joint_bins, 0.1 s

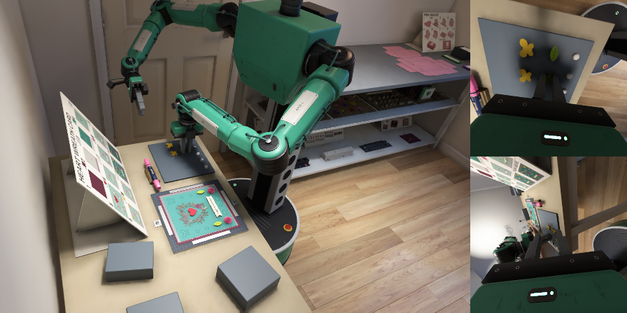R joints 35 79 -63 112 -36 34 1, 487 -282 944, 29 85 -44, -15 -41 -90, 31. L joints 67 12 -92 104 66 -89 -15, 438 -58 873, 0 0 -100, -95 31 0, 13. Torso joints 691. Base. Camera 1092 727 1666, -61 -50 -62, -71 69 14

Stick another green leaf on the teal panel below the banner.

128 128 128 128 128 128 128 72 130 128 130 129 130 126 128 23 128 128 128 128
